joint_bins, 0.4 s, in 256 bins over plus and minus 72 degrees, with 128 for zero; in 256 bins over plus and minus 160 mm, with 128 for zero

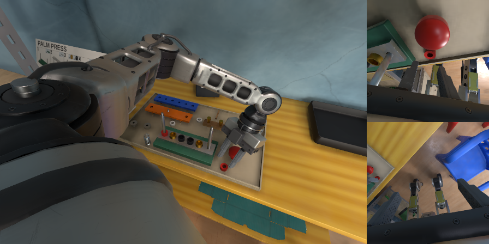R joints 115 31 -91 103 -67 97 -107, 393 -91 332, 0 0 -100, 0 -100 0, 110. L joints 79 43 -101 91 101 -89 45, 373 218 62, -44 1 -90, -3 -100 0, 37. Torso joints 416. Base. Head 53 45. Camera 89 65 512, 43 57 -70, 80 -60 0

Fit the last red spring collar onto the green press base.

128 128 128 128 128 128 128 255 125 127 128 126 127 131 129 87 128 128 128 128 128 128
